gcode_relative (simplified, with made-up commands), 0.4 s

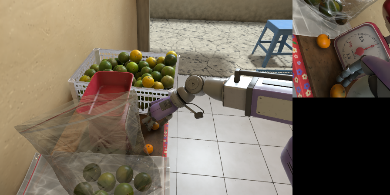R 278 589 20, 22 23 -95, -49 87 10, 44, tips 15 18 122, 24 76 123, 6 77 123, -9 32 78, -18 32 70. Camera -317 555 627, 78 9 -62, 12 -99 0

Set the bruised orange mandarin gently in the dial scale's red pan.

G91 G1 X0.2 Y1.2 Z-1.8 A0.0 B0.0 C0.0 S18.6
M100 (thumb) -0.2 9.6 0.0
M100 (index) 0.0 -9.1 0.1
M100 (middle) 0.0 -6.3 0.0
